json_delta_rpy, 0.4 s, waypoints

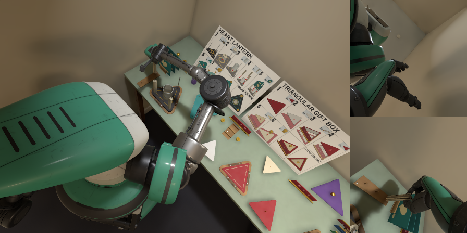R 621 1 137, 27 -20 -94, 58 81 -1, 1, tips 15 35 124, 16 58 125, 6 44 64, -10 41 57, -21 41 52. L 223 305 240, 53 65 54, 3 62 -78, 96, tips 15 12 123, 21 -106 124, 4 -106 125, -13 -107 122, -28 -104 102. Base. Camera -22 -181 945, 40 0 -92, 23 -97 10

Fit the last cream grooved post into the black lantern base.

{"right": {"position": {"x": -12.6, "y": -30.7, "z": 32.5}, "rotation": {"roll": 0.3, "pitch": 0.4, "yaw": -0.5}, "grip": 0.00, "thumb": {"thumb_x": 1.0, "thumb_y": 10.7, "thumb_z": -3.7}, "index": {"index_x": 1.6, "index_y": -10.4, "index_z": -3.6}, "middle": {"middle_x": 0.0, "middle_y": 1.0, "middle_z": -2.0}, "ring": {"ring_x": -1.0, "ring_y": 1.0, "ring_z": -1.0}, "little": {"little_x": 0.0, "little_y": 0.7, "little_z": -0.9}}, "left": {"position": {"x": -0.3, "y": 0.0, "z": 0.1}, "thumb": {"thumb_x": 0.0, "thumb_y": -0.1, "thumb_z": 0.0}, "middle": {"middle_x": 0.0, "middle_y": 0.1, "middle_z": 0.0}}}
